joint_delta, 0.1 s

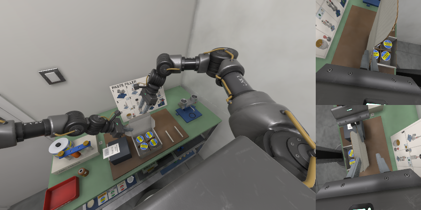R joints 95 39 -98 101 -58 16 -114, 538 -156 248, -1 48 -88, 100 1 0, 44. L joints 89 15 -121 95 -15 4 -99, 510 -55 147, 1 -70 -72, -100 -2 0, 1. Torso joints 862. Base. Camera 122 -38 711, 62 -33 -71, -47 -88 0

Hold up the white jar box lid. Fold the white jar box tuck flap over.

R486517503545507475518502 L500500500498500501501499 B500500500
